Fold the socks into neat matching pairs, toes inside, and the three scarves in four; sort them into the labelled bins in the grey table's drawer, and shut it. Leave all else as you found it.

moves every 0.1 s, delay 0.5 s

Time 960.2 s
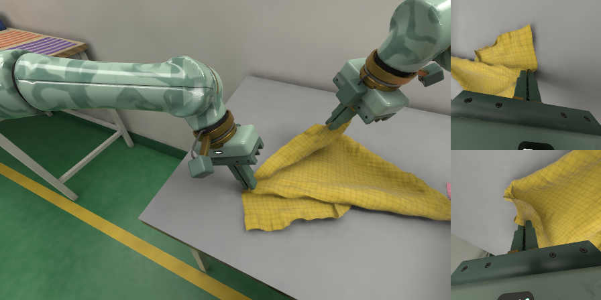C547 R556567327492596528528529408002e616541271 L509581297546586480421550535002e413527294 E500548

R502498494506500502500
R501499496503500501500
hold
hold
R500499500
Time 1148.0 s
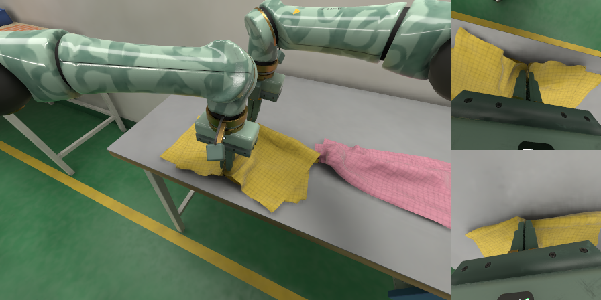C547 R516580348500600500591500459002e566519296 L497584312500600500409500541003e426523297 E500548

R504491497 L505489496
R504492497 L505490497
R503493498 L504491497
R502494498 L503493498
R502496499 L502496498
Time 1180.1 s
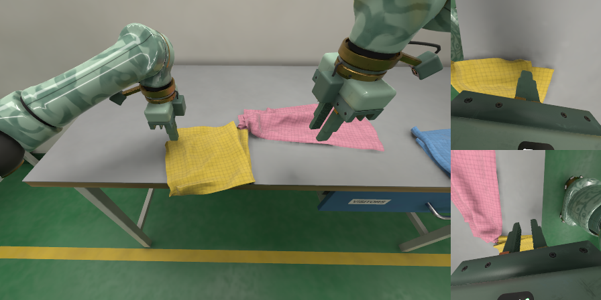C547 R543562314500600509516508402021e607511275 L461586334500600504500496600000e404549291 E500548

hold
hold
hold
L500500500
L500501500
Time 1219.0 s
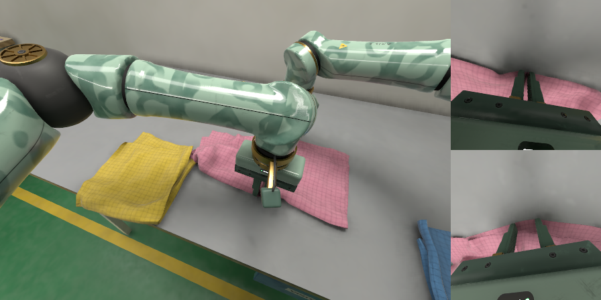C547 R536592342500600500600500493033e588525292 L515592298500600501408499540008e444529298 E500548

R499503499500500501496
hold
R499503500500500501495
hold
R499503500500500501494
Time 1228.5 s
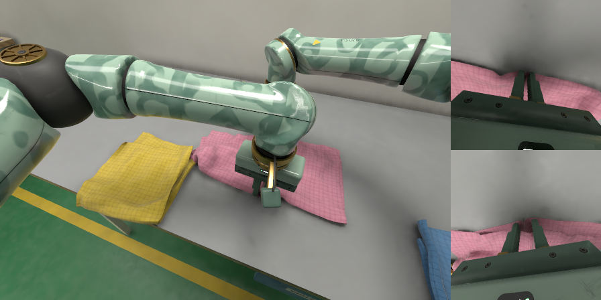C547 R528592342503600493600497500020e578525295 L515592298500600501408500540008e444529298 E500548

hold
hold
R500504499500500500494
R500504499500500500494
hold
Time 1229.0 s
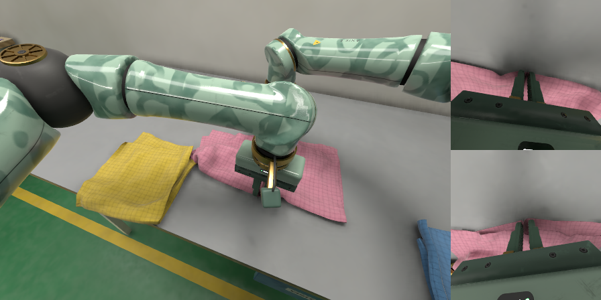C547 R528592342503600493600497500012e578525295 L515592298500600501408500540008e444529298 E500548

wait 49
R500500500501501500500 L500499499
R499496500502502500500 L499495499
R499492500503503501495 L499491500499500499500
R498488499503504501500 L498489500499499499500
R497487499503504501500 L497488499
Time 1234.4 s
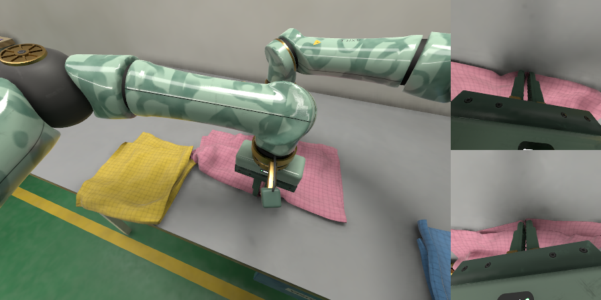C547 R528592342502600493600498500004e578525295 L515592298500600501408500540008e444529298 E500548

R497487500503504501500 L497487499
R497486500501504501500 L496486500500499501500
R497486499500503500500 L496486500
R497486499500503500500 L496487500499498500500
R496487499500503500500 L495487500
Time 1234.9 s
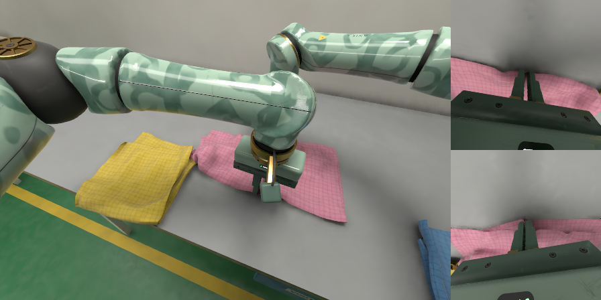C547 R527588342501600498600499495002e580523294 L514588298501600499408501539008e442525298 E500548

R496488500500503500500 L495488500500499500500
R496489500500503500500 L496489500
R497490500500503500500 L496491500500499500500
R498492500500502500500 L497492500
R498495499500501500500 L498495499
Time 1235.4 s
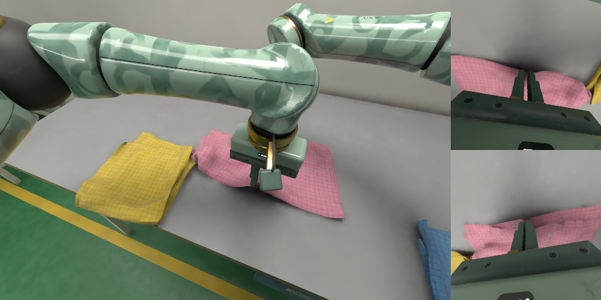C547 R526581342500600500599500488002e579519293 L512581298500600499407501537008e440520297 E500548

hold
hold
hold
R498495500500501500500 L498496500
R496491501 L496491500
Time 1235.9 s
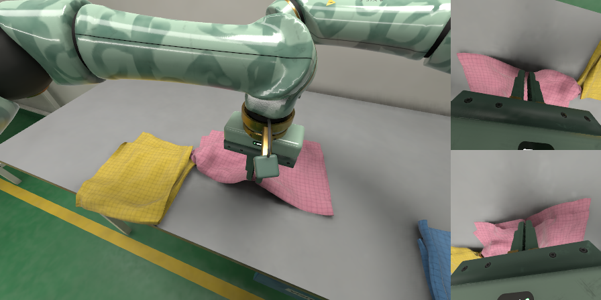C547 R524576342500600500599500483002e578517293 L510575298501600499407501536008e438517296 E500548

R495488501500501500500 L494488501501499500500
R494487501500502500500 L493487501
R493486501500502500500 L492486501
R492485501500502500500 L491485501500500501500
R491484501500502500500 L490485501500499501500
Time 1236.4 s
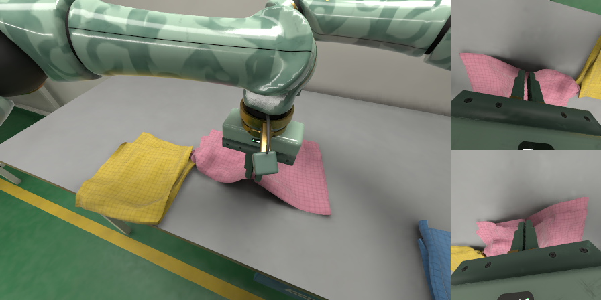C547 R523574343500600500598500482002e576516293 L509574298501600499407501536008e437515296 E500548

R491484501500502500500 L489485501
R490484501501502500500 L488484502
R490484501501503500500 L487484502e488495497
R489484500500503500500 L486485501
R488484500500503500500 L485485501501501500500
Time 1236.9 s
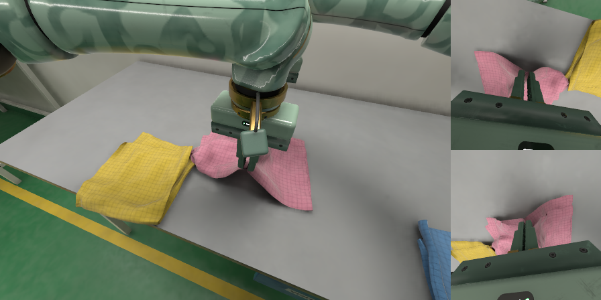C547 R519566344500600499598500478002e571512293 L505566299500600500406500535008e433510294 E500548

R487485500500503500500 L484485501501502500500
R487486499500503500500 L483486501500502501500
R487486500500503500500 L482486501500502501500
R487487499500503500500 L482487501500502500500
R487488499500503500500 L483488502500502500500
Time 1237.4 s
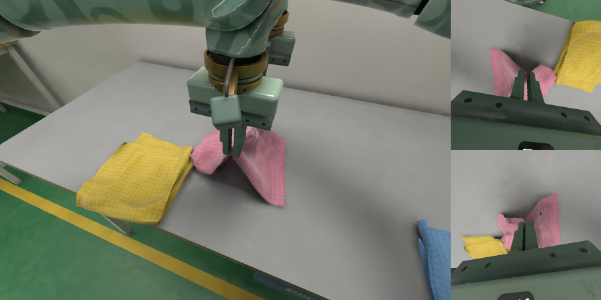C547 R513558344500600500596500473002e564508293 L497558300500600500406500535008e426506292 E500548

R488488500500504500500 L483488502500503500500
R489489500501504500500 L484489502501504500500
R489490499501505499500 L484490502501504500500
R490491499501505499500 L484490502501504500500
R491492499501504500500 L485491502501504500500
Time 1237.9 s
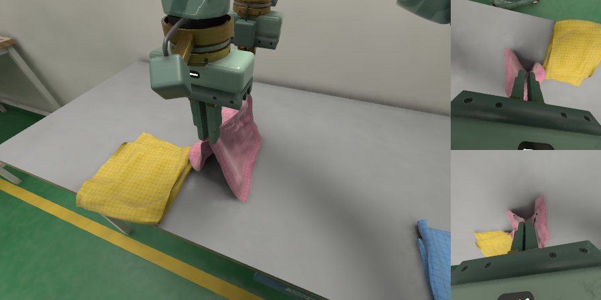C547 R506550344500600500595500468002e555505292 L488550302500600500408500539008e417503288 E500548

R492492499501504500500 L487493502501503500500
R493493500501504500500 L487494502501503500500
R493494500501503500500 L488494502501503500500
R494495499501502500500 L491495501
R497497499 L495497500
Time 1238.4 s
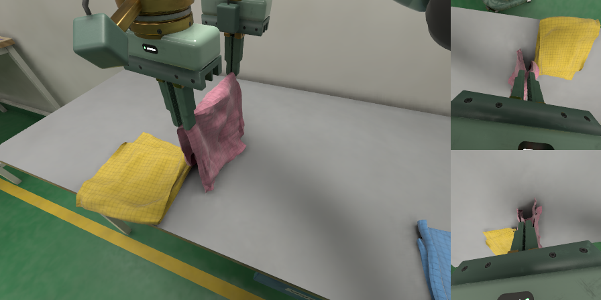C547 R500545344501600502591500460002e548503291 L479545303501600502411500546008e409502285 E500548

R500498499500501500500
hold
hold
hold
hold
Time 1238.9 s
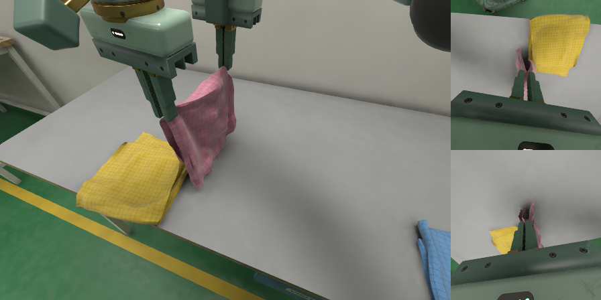C547 R496543344501600503589500455002e544503290 L473543304501600503413499549008e405502283 E500548

hold
hold
hold
hold
hold
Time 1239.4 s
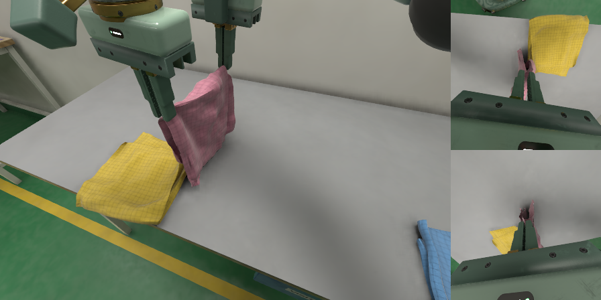C547 R497543344501600503589500455002e544502290 L473543304501600503413499549008e405502283 E500548

hold
hold
hold
hold
hold
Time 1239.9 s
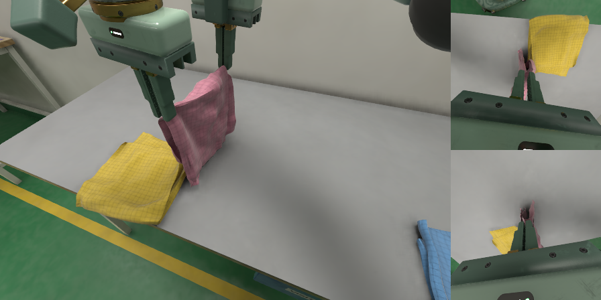C547 R497543344501600503589500455002e544502290 L473543304501600503413499549008e405502283 E500548

hold
hold
hold
R499497499500502500500 L497496501501503500500
R499494498501504500500 L493494502501505500500
R499493497501505500500 L491493502501506500500
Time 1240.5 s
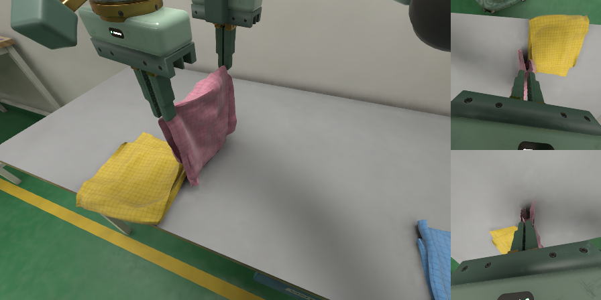C547 R497543344501600503589500455002e544502290 L473543304501600503413499549008e405502283 E500548

R499493497500506500500 L490492503501506500500
R499492497500507500500 L490492504500507500500
R499492497501507500500 L489493504500507501500e494506500
R499494496501508500500 L489494503501508501500e494506500
R499495496501508500500 L490495503501509500500e493504498
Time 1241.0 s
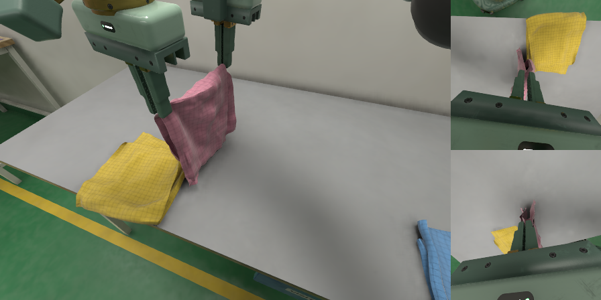C547 R496541344501600504587501450002e543502289 L471541305501600504416499555008e403502282 E500548

R499496495501509500500 L490496504501509500500
R499497495501509500500 L489497505502509501500
R500497495501509500500 L490498506502509501500
R501497494501510500500 L490498506502509500500
R502497494501511500500 L491498507501510500500
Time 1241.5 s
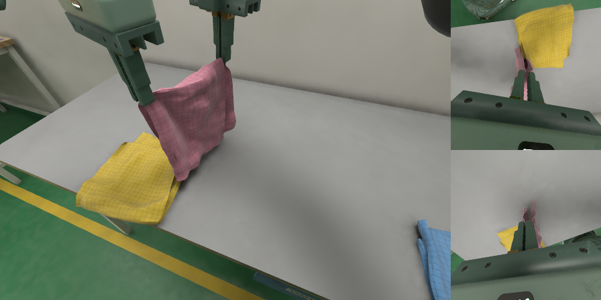C547 R496538342502600505579502438002e543500288 L465537307502600505425498567008e399504281 E500548

R502498494501510500500 L491498507501510501500
R502499493501510500500 L492498508502510501500
R502499492501511501500 L493499508502511500500e495503498
R502498493501511501500 L493499508502511500500e497502499
R502498493501510500500 L494499508502510501500e497504500
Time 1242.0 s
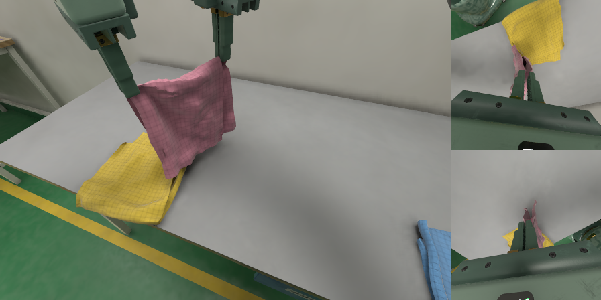C547 R496536340503600508565504424002e547498287 L459536311503600507439496579008e396507281 E500548

R501499493501510500500 L495499508502510501500e498501499
R501499494501510500500 L495499508502510501500e497500498
R501499494502510501500 L495499508502510501500
R501499493502510501500 L496499508502510501500
R501499493501510501500 L497500508502509501500
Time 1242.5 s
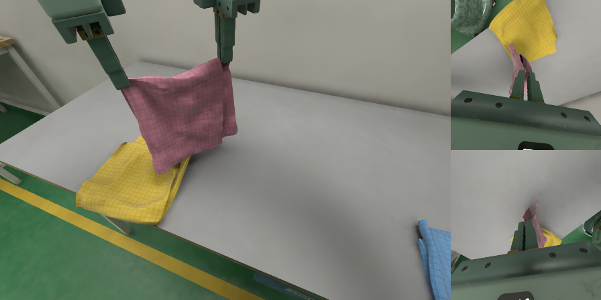C547 R497536336504599510549507413002e551496287 L455536316503599510456493589008e394509280 E500548

R501499493501509500500 L497500508502509500500
R501499493501509500500 L497499508502509500500
R501499494501509501500 L498499507502508501500
R501499494502508501500 L499499507502508501500e500500500
R501500494502507500500 L499499507502508501500e500500500
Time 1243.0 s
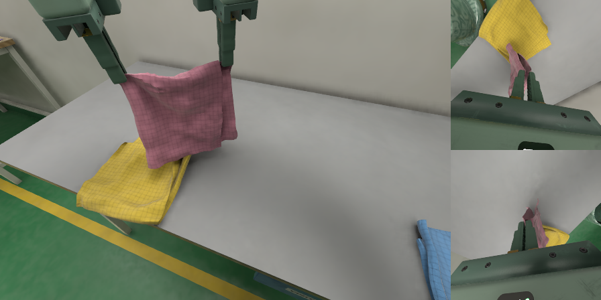C547 R497536333504599512531511406002e555495287 L453536321504599513474489596008e393511281 E500548

R500499494501507500500 L499499506502507501500e500503501
R500499495500507500500 L500499506502506500500e500503501
R501499495501506501500 L500499505501505500500e501504502
R500500496501505501500 L500500504501505500500e502504503
hold
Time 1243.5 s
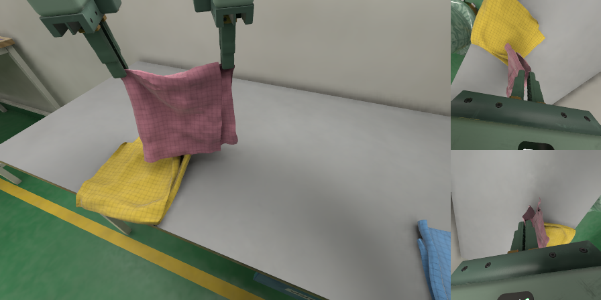C547 R498536330505599515516514402002e557494286 L451536325505599515490486598008e394513282 E500548

R500499499
hold
hold
L500499500
R500500499
